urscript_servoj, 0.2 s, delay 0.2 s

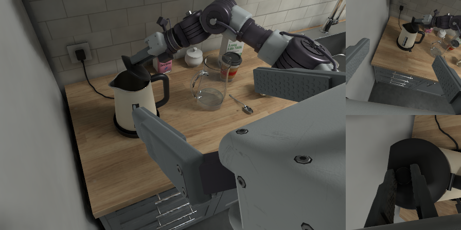R joints 97 58 -83 51 -52 13 -61, 732 -515 276, 78 20 -59, -24 -77 -58, 23. L joints 158 20 -88 107 -57 15 -17, 416 -97 611, 65 -57 -51, -66 -75 0, 104. Torso joints 795. Camera 400 44 747, 22 -63 -75, -93 -36 3
servoj([1.6941, 1.0170, -1.4405, 0.8859, -0.9103, 0.2347, -1.0661]) # right
rq_move(199) # right
servoj([2.7565, 0.3465, -1.5325, 1.8659, -0.9884, 0.2641, -0.2944]) # left
rq_move(0) # left
set_torso([0.795])

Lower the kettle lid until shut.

servoj([1.7795, 0.8810, -1.5642, 0.8216, -1.0171, 0.0648, -1.1022]) # right
rq_move(221) # right
servoj([2.7563, 0.3474, -1.5321, 1.8669, -0.9882, 0.2641, -0.2943]) # left
